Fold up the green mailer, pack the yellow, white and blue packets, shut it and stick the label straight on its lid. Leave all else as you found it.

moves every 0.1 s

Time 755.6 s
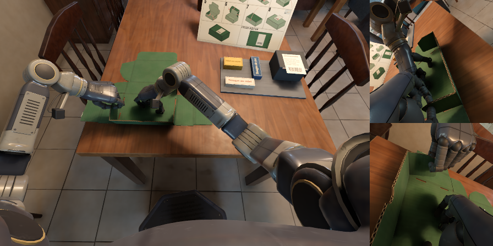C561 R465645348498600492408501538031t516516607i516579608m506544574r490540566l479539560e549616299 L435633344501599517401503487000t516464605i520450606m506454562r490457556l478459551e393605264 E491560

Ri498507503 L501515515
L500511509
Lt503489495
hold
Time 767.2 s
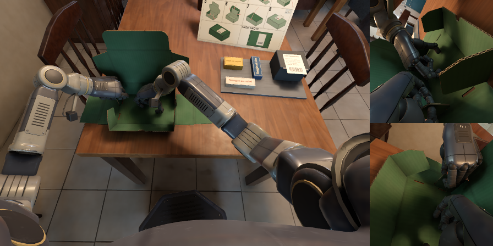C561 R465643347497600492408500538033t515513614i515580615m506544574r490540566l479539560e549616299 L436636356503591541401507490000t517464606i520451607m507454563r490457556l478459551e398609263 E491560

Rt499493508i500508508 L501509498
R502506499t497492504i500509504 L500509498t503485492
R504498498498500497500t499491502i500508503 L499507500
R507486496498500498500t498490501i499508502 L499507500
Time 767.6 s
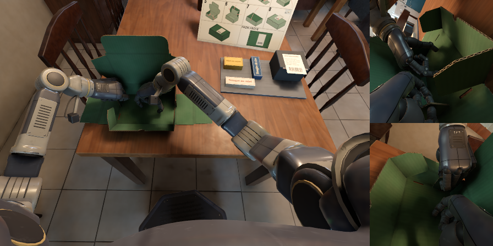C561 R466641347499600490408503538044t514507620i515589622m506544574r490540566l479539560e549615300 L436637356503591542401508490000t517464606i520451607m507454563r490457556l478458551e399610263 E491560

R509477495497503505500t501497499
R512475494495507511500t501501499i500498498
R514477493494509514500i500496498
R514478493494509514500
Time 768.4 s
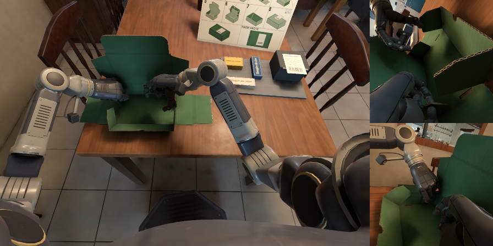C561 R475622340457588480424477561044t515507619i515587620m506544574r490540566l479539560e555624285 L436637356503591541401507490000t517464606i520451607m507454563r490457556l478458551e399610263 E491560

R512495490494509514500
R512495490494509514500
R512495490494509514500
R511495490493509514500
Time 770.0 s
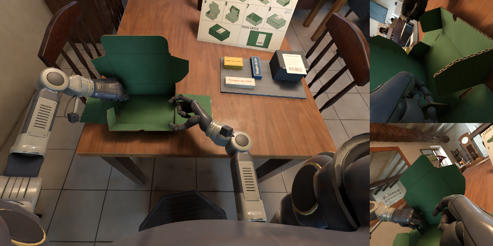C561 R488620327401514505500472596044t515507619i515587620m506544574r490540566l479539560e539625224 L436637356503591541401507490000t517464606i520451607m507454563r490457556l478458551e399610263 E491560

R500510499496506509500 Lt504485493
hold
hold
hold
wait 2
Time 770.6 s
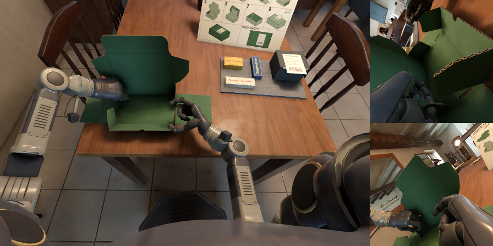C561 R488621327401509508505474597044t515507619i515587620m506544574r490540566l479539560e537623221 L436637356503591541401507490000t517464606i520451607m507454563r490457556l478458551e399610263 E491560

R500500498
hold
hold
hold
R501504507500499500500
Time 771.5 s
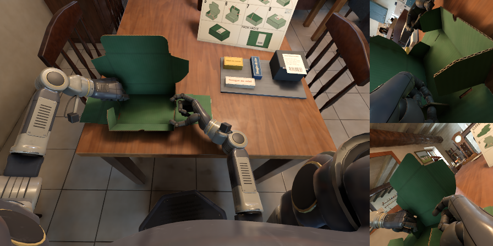C561 R489624333401509505502476597044t515507619i515587620m506544574r490540566l479539560e541627230 L436637356503591541401507490000t517464606i520451607m507454563r490457556l478458551e399610263 E491560

R501500519492500500500
R500501520491500500500
R500503520491500500500t499501500
R501506519491501499500
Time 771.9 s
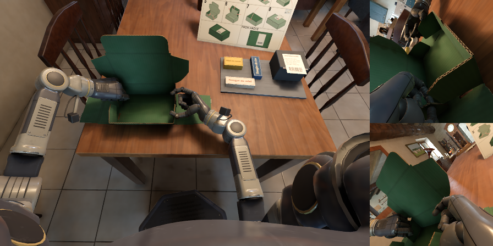C561 R489624341400509502501489599044t516506619i515587620m506544574r490540566l479539560e545630239 L436637356503591542401507490000t517464606i520451607m507454563r490457556l478458551e399610263 E491560

R500507517492501499500t498502500
R500508514495500500500
R500509511497500500500
R499509507t496502500
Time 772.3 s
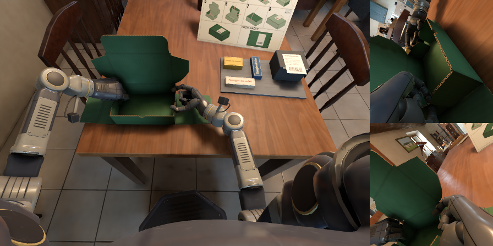C561 R489627349400510502502500600044t518507619i515587620m506544574r490540566l479539560e548631245 L436637356503591542401507490000t517464606i520451607m507454563r490457556l478458551e399610263 E491560

R498509503t494502500
R498511501
R498512501t492501500 Lt505485492
R498512501i497504500
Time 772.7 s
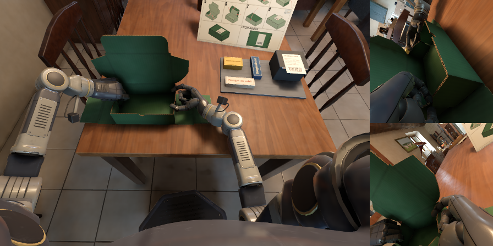C561 R489629351400509502502499600041t521508619i518583620m506544574r490540566l479539560e549631247 L436637357502591542401507490000t517464606i520451607m507454563r490457556l478458551e398610264 E491560

Rt488500500
Ri497506500
Rt486500499i496506499
Rt485500499i496507499 Lt504489494i502511492
Rt483500499i495507499 L500505500t501496499i500504498
Rt482500499 L500503500t500501500i500499500
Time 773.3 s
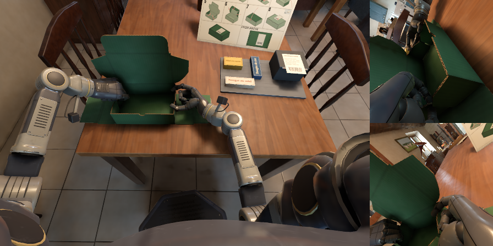C561 R489629351400509502502499600042t521507619i518584620m506544574r490540566l479539560e549631247 L436637357502591541401507490000t517465606i519450607m507454563r490457556l478458551e399610264 E491560

Rt481500499i494508499 L499501500t500502500i500498501
Ri494508499 L499495500t500504500i500497500
Ri493507499 L497477499499499500500t500505501i500496500
L493463498498497499500t499511501i498484500m500501505r500501502l501502503
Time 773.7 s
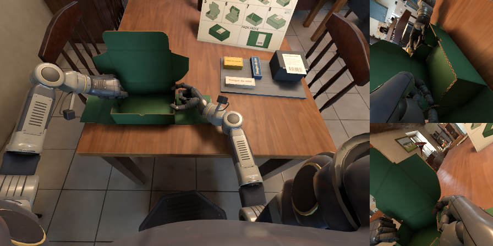C561 R489628351400509502502499600044t519507619i517588620m506544574r490540566l479539560e549631247 L436633356502591540401507489003t517469606i519447607m507454563r490457556l478458551e398608264 E491560

Ri492504499 L484471495496492498500t499516503i497477500m500502507r500502506l500501503
Ri492503499 L475487493493486497500t498515504i497479500m499502507r500501504l500501504e490495491
R498513499 L471494493492484496500t499508501m499500506l500501502e491497488
Ri492502499 L471495493492484496500t499501498i499495500m500500504r500500502l501502504e493497489
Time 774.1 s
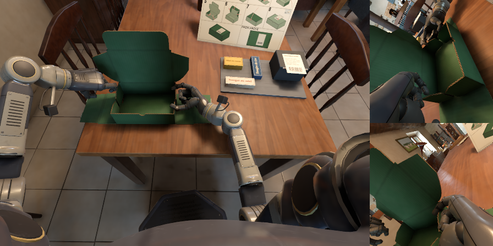C561 R489628351400510502502499600044t518507619i515588620m506544574r490540566l479539560e549631247 L424624352499595531406510468031t515485609i516423607m506456572r490459561l478460555e393605262 E491560

L471497494492484496500m500500503e494497490
Ri493502499 L468500496493486497500t501499498r500500502l501501503
Ri493502499 L463512502496492498500r500500502
Ri494502499 L460525507r500500502l500500501
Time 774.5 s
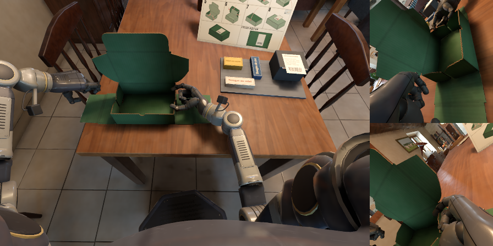C560 R489628351400510502502499600043t518507619i514587620m506544574r490540566l479539560e549631247 L409627351499597523413511452030t516484607i516422607m506457574r490459564l479461559e391604259 E491560

L468537507r500500502
L480541505
Rt484500498 L491527502r500501501
L498509501r500501501
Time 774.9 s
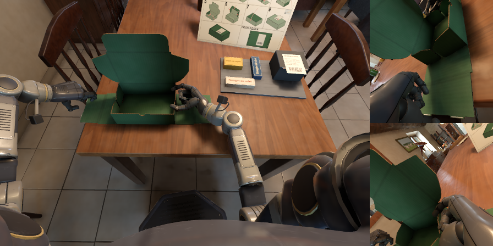C561 R489628351400510502502499600043t517507619i514586620m506544574r490540566l479539560e549631247 L401640352499597523413511452030t516484607i516422607m506457574r490460566l478461559e393606259 E491560

hold
Ri495504499 L501500501
Rt484500499
Ri495505499
Rt483500499
Rt483501498 L501500502
hold
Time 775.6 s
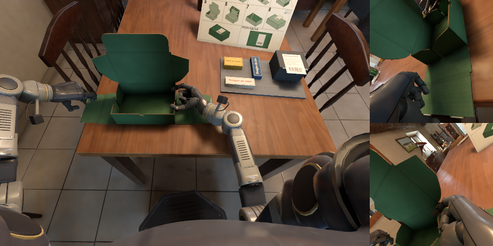C561 R489628351400510502502499600043t517507619i515586620m506544574r490540566l479539560e549631247 L401640353499597523413511452030t516484607i516422607m506457574r490460566l478461559e393606259 E491560

hold
hold
L500510501
Rt483500498i495506498 L500518501e502503498
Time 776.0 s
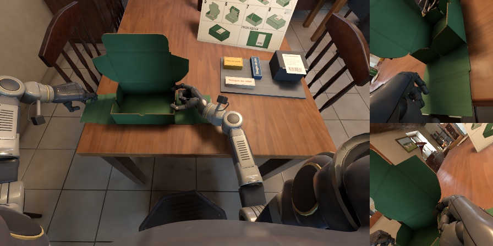C560 R489628351400510502502499600042t517507618i515586620m506544574r490540566l479539560e549631247 L401643353499597523413511452030t516484607i516422607m506457574r490460566l478461559e394607259 E491560

Ri495506499 L502514501
Rt483499498 L503505501
L507501501
Rt483499498i495504499 L510500501
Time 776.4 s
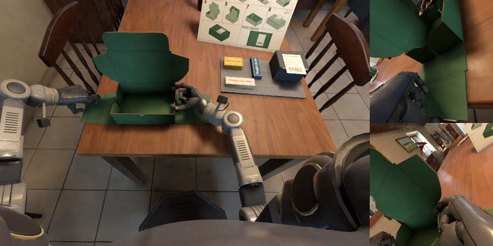C561 R489628351400510502502499600044t517507618i515588620m506544574r490540566l479539560e549631247 L402645353499597523413511452030t516484607i516422607m506457574r490460566l478461559e394608258 E491560

Rt483498498 L509500501
L507501501
Ri495503499 L506501501
Rt483498498 L506500501
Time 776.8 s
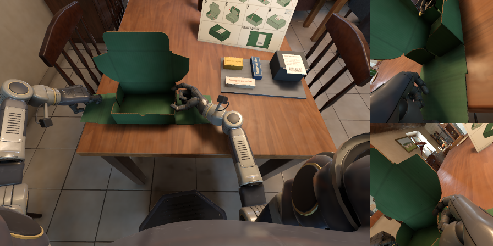C561 R489628351400510502502499600044t517506618i515587620m506544574r490540566l479539560e550631247 L404645353499597524413510452032t514486608i516422607m506457574r490460566l478461559e395608258 E491560

Rt482497498 L505499501
L505498501t502497499
Rt482497498 L505496501t503497498
Rt482496498 L506493501
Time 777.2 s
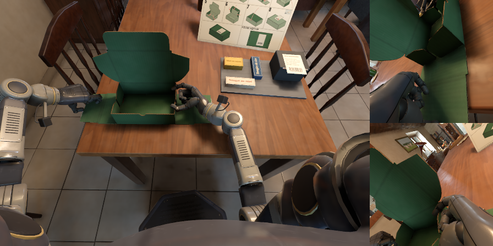C561 R489628351400510502502499600045t517505618i515587619m506544574r490540566l479539560e550631247 L404644352499597523413510452032t514486608i516422607m506457574r490460566l478461559e395608258 E491560

L508487501t503496498
Rt481495498i494503500 L512481501t504496497
Rt481495497 L516479501
Rt481495497 L520481501t504496497
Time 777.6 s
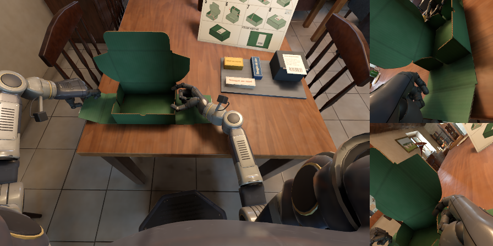C561 R489628351400510502502499600046t517504617i515587620m506544574r490540566l479539560e550631247 L407635353498597524413510452031t514485607i516422607m506457574r490460566l478461559e394607258 E491560

L526485500499505499500
L530490499499511499500t504497498e498495508
L532496499500514499500e499496509
L530503499500514499500t504499499
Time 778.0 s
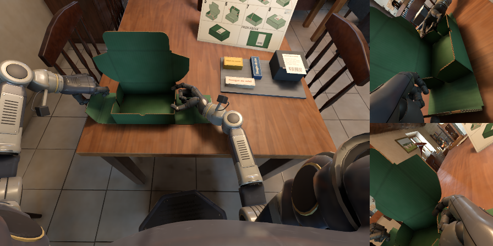C561 R489628351400509502502499600046t517504617i515587620m506544574r490540566l479539560e549631247 L418631352502597523406510467027t518481606i516422607m506457574r490460566l478461559e393604261 E491560

Ri494502498 L517502500500508499500t502501500
L506500500t500502500
Lt499502500
L501501500500500500500t499502500
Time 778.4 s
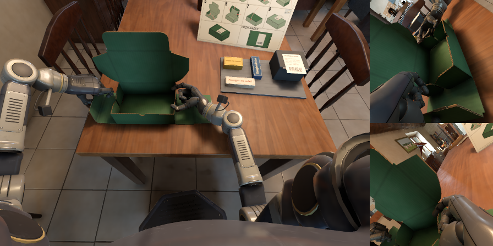C561 R489628351400510502502499600046t517504617i515585619m506544574r490540566l479539560e549631247 L421631351504597523405511471029t518483606i516422607m506457574r490460566l478461559e393604263 E491560

Ri494504499 Lt499502500
Lt499502500
Ri494505499 Lt499500499i500504500
L500500501499501501500t499500500i500505500
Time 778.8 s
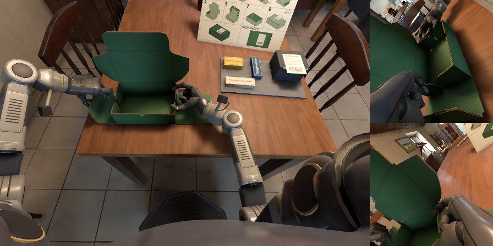C561 R489628351400510502502499600046t517504617i515586619m506544574r490540566l479539560e549631247 L421631351504597523405511471029t516484607i516424608m506457574r490460566l478461559e393605263 E491560

L498500500497502501500i501505500
L498500500496502501500i501505500
Ri494505500 L498500500497503501500i501505500
L498501500497503501500i500505500
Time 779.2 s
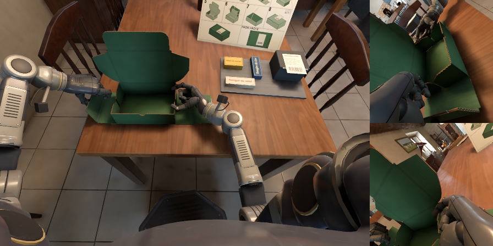C561 R489628351400510502502499600046t517504617i515586620m506544574r490540566l479539560e549631247 L420631351503598519404508474026t516484607i517429608m506457574r490460566l478461559e392602265 E491560

L497500500496503501500i500505500
L497500500496503501500i500505500
L498500500497502501500i500505500
L498500500497502501500i500505500
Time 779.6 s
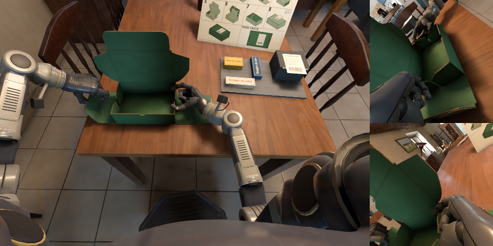C561 R489628351400510502502499600046t517504617i515587620m506544574r490540566l479539560e549631247 L418631350503599513403505478023t516484607i518436608m506457574r490460566l478461559e392600268 E491560

L497500499497503501500i500505500
L497501499496503501500i501505500
Ri495504498 L497501500496502501500i501505500
L497500500497503501500i501505500
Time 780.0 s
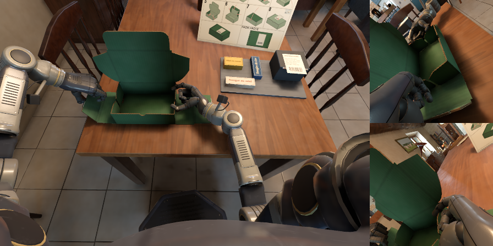C561 R489628351400509502502499600046t517504617i515586620m506544574r490540566l479539560e549631247 L416631349502600507402503482020t516484607i519442608m506457574r490460566l478461559e391597271 E491560

L497500499497503501500i500505500
L498500499496502501500i500505500
L498500500496503501500i500503500
L498501500497503501500t500496499i500502498r500500499
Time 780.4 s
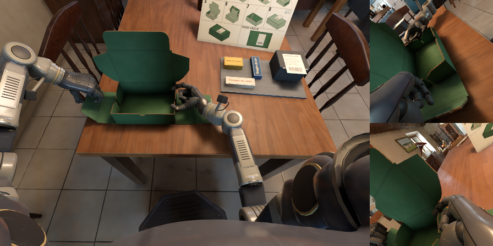C561 R489628351400510502502499600046t517504617i515586619m506544574r490540566l479539560e549631247 L415631349501600503401501486018t516484607i519446608m506457574r490460566l478461559e391594274 E491560

L497501500497502501500t500492499i501505496m500500497r500500497l501499498
Lt501488497i502509493
Ri495505500 Lt501490498m500500497r500500497l501499497
Lt501489497i501509497m500500497r500500497
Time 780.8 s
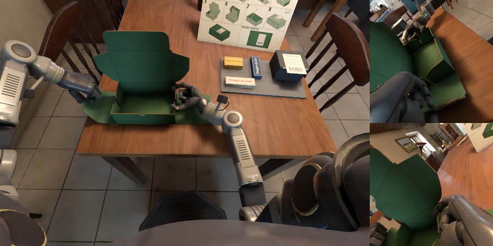C561 R489628351400510502502499600047t517504617i515587620m506544574r490540566l479539560e549631247 L414632349500600500401500488001t517472605i521455602m506457570r490460563l479460556e391593275 E491560

L502499500t501489497i501508498m500500497r500500497l500500498
Ri494503499 L503495500t501490496m500500497r500500497l500500498
L505489500t502490494i502509494m500500497r500500497l500500498
L510483501m500500497l500499498
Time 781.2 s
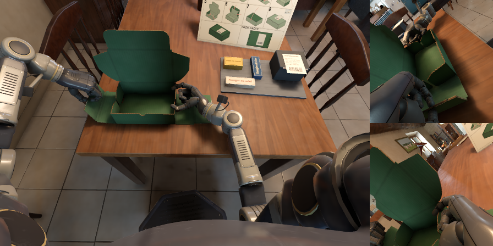C561 R489628351400509502502499600047t517504617i515588620m506544574r490540566l479539560e549631247 L415629348500600500401500488000t517468608i520453606m506457567r490460559l479460554e391593275 E491560

L514479501t501492493m500500497r500499498l500499498
L517479501500500502500m500499498r500499498l500499498e498492504
Rt481496497i494502499 L520481500500500504500
L524485500500500507500
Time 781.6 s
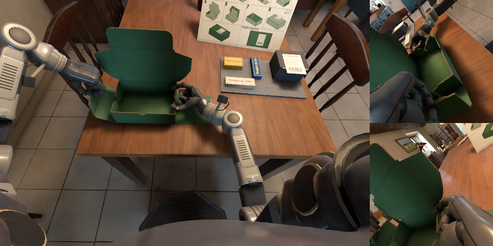C561 R489628351400510502502499600047t517504617i515587620m506544574r490540566l479539560e549631247 L423620348496600500401496488000t517467607i520453607m506456564r490459557l478459552e391590277 E491560

L527489500500500511500t501494494i503512490m500499499r499499499l500499499
L529492500500500512500
Ri494502499 L530495500500500512500
L530498500500500512500r500498499e507491515
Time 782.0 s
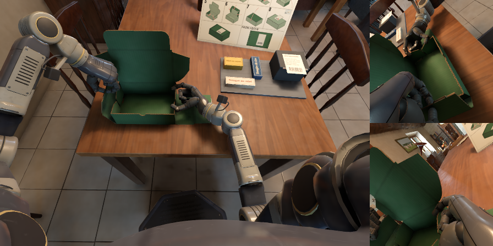C561 R489628351400510502502499600046t517504617i515587620m506544574r490540566l479539560e549631247 L435616348477597501403477489000t517467607i520453607m506455563r490458556l478458551e393587282 E491560

L528500501500500511500e507490515
L517501501500500507500
Ri493502499 L506500501
hold
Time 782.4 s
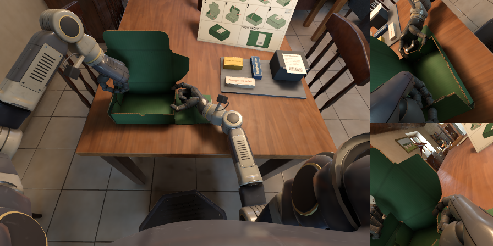C561 R489628351400509502502499600046t517504617i515587620m506544574r490540566l479539560e549631247 L440616348469595501406469489000t517467607i520453607m506455563r490457555l478458551e395584287 E491560

Ri493502499
hold
L495500501500499497500t501496498i502508493
Ri494503499 L481500501500499491500t500499500i500502499
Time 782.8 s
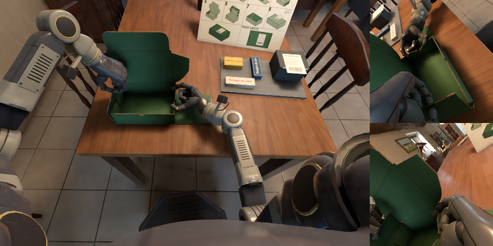C561 R489627351400509502502499600046t517504617i515586620m506544574r490540566l479539560e549631247 L438616348472596501405472488000t517467608i520452607m506455563r490457555l478458551e394584286 E491560

L469499501500499486500t500501500i500499501
L464497501500500485500t500503500i500498501
L466494500501500485500t500505501i499496501
L472489500505498485500t500506499i499492500m500500502r500501501l500501501
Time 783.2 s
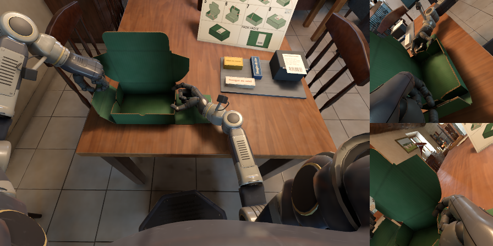C561 R489628351400510502502499600046t517504617i515585620m506544574r490540566l479539560e549631247 L424614348495600502401496487004t517471608i519449608m506455563r490457556l478458551e391588278 E491560

L477487499508497486500t499512500i497481500m500499504r500501502
Ri495504499 L481491499511497487500t498515503i497475499m500501506r500502506l501502505e493510479
L483494499512496487500t497514505i497480500m500501503r500501504l501501503
Ri495505499 L484495498513495488500t499506501i499489500m500502506r500503504l501501506
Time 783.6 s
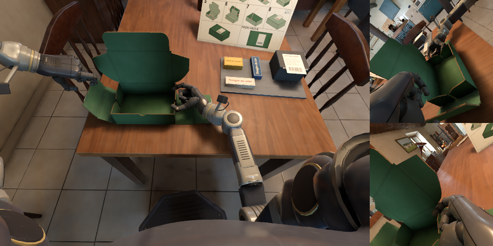C561 R489628351400510502502499600046t517504617i515585620m506544574r490540566l479539560e549631247 L417610348513598517403516483030t515486611i516425608m506456568r490459560l478460554e388593270 E491560

L484496498513496488500t500499496m500501505r500501505
L484496499513496488500m500500505l500501504
L485499499511496487500t501498497r500499503
L485506499507497485500
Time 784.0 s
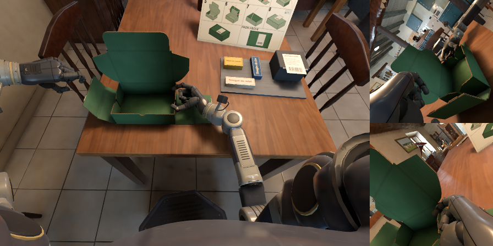C561 R489628351400510502502499600046t517504617i515586620m506544574r490540566l479539560e549631247 L410608348532587538410541482031t516485607i516422608m506456574r490460565l478461559e390601262 E491560

L484512501504498484500r500500501
L484517501501499483500
L485520501500500482500
Ri495505499 L485521501500500481500
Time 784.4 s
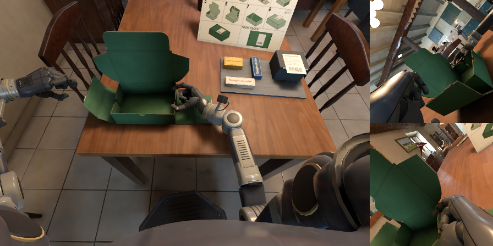C561 R489628351400510502502499600046t517504617i515586620m506544574r490540566l479539560e549631247 L403616348554574540425564482030t516484607i516422608m506456574r490460566l478461559e393604262 E491560

L488517501500500485500
L494509501500500493500
Ri494505499
L501500501499500500500
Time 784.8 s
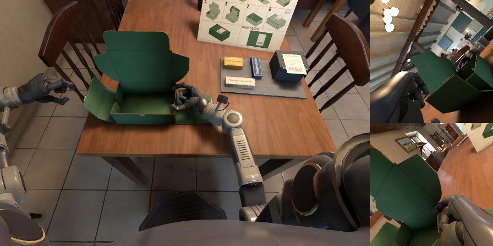C561 R489628351400510502502499600046t517504617i515587620m506544574r490540566l479539560e549631247 L401619348562567540433572483030t516484607i516422608m506456574r490460566l478461559e393603266 E491560

Ri494504499
Rt480496497
Lt500500501i499499501
Lt501503506i499495508
Rt481496498 Lt501511514i498485515
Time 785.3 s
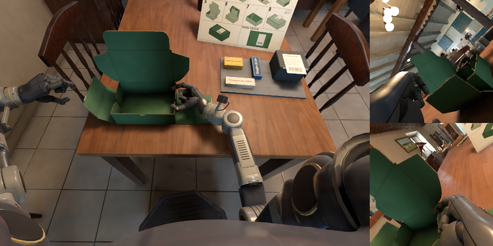C561 R489628351400510502502499600046t516504616i515587620m506544574r490540566l479539560e549631247 L401619348562568540433572482032t516485609i515420611m506456574r490460566l478461559e393603266 E491560

Lt500520515i499478514
Lt498522509i501483507
Ri494503499 Lt500515503i501491501
Lt499507500i501496499
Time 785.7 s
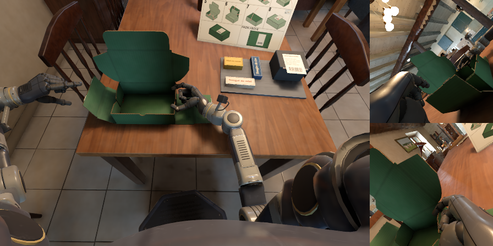C561 R489628351400510502502499600046t517504617i515587620m506544574r490540566l479539560e549631247 L401619348562568540433572482069t516510624i515396624m506456574r490460566l478461559e393603266 E491560

Lt499503499
hold
L503501501t500493501i500507501
Ri494502499 L507502501500500498500t500484501i500512501
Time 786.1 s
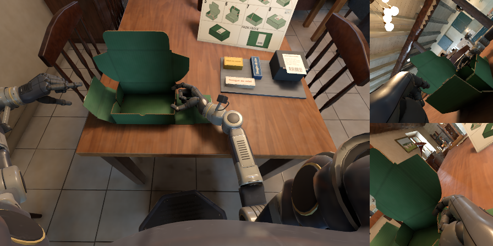C561 R489628351400510502502499600046t517504617i515587620m506544574r490540566l479539560e549631247 L401619348562568540433572482068t515510623i515398625m506456574r490460566l478461559e394603266 E491560

L510504502500500497500t500484501i500512500
L510506502500500498500t500488500i500507499
L509508501500500498500i500509499
L507510500t500495500i500506500
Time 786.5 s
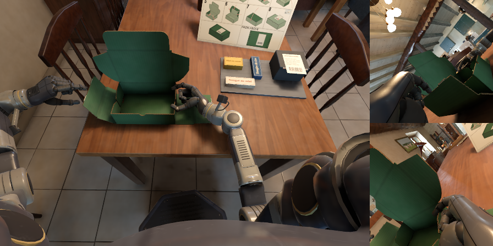C561 R489628351400510502502499600046t517504617i515587620m506544574r490540566l479539560e549631247 L406622349565565540436575482042t515492624i515414625m506456574r490460566l478461559e396606265 E491560

L507511499i500505500
L509511500499501499500t500493500i500505500m500500499e502503497
Rt482496497 L514511500498502499500t500492500i501507500m500500498r500500498l501500498
Ri494502500 L520511501497503500500m500500497r500500497l501499498
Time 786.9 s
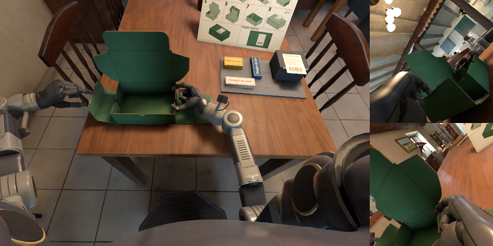C561 R489628351400510502502499600046t517504617i515586620m506544574r490540566l479539560e549631247 L410626348566565538437575482033t515485624i515418625m506456573r490460565l479461558e397608264 E491560

L526509501496504501500t500503500i501500500m500500501r500500501l500500501
L527506501495504502500r500500502l500500502
L527504501495504502500t500505500
L527501502496504503500
